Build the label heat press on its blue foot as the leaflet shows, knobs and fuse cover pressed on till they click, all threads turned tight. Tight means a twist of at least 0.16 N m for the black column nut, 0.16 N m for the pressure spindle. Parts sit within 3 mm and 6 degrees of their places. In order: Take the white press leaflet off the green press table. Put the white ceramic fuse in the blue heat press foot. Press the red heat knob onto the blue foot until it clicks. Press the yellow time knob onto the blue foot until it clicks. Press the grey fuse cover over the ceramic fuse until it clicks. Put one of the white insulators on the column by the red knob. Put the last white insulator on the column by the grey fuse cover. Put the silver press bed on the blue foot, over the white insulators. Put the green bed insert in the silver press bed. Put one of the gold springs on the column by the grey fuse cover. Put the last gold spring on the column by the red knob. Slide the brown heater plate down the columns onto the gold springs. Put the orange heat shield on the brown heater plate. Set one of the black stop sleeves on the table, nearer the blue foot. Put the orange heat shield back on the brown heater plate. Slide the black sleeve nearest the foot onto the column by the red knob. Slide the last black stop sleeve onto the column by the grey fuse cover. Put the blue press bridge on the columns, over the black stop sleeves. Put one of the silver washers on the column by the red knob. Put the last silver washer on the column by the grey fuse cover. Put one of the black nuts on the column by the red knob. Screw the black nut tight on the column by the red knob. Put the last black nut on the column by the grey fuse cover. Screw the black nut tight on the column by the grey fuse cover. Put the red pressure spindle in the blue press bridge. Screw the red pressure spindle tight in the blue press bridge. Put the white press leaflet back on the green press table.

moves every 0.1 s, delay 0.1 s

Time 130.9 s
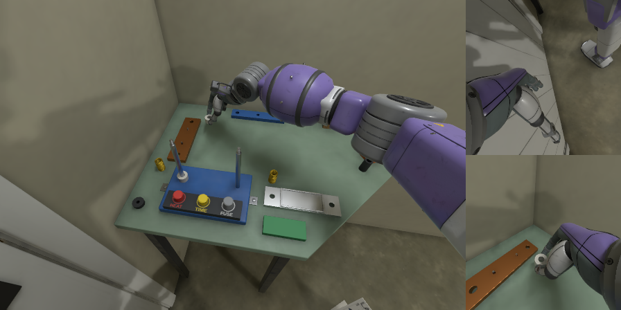C550 R484607376460591489472499596011t515528624i515564625m507545563r490543555e569555307 L428727178500576436527438426096t515512623i521394624m504394625r487393622e444602183 E484550

R515465460498488500500e538483491
R515466460499488501500e536484489
R516468458499488500500
R516470457499488500500
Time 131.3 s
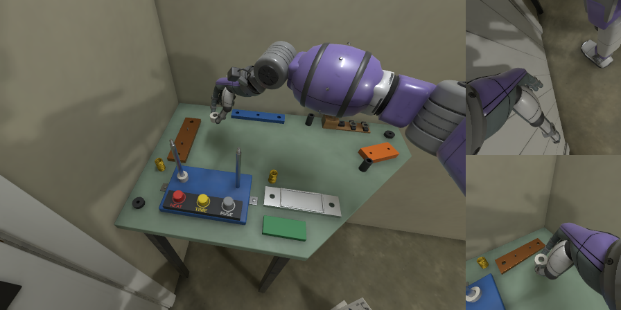C550 R490594361462591483458499591011t515528624i515564625m507545563r490543555e581550304 L428727178500576436527438426096t515512623i521394624m504394625r487393622e444602183 E484550

R516471457499487500500
R517474456499487500500
R517476454499486500500
R516483456499484500500
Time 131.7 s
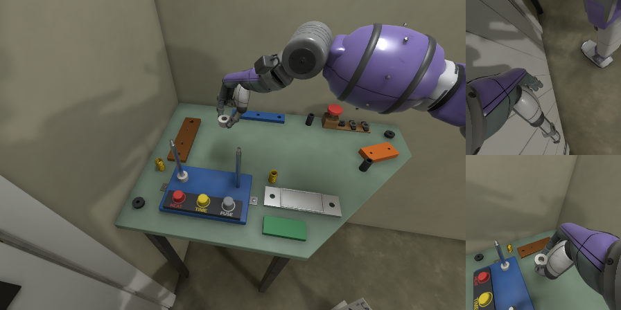C550 R497581342465591477443499582011t515528624i515564625m507545563r490543555e594544298 L428727178500576436527438426096t515512623i521394624m504394625r487393622e444602183 E484550

R514490461499483500500
R510500473499486500500
R506506484499489500500e506498495
R502505493
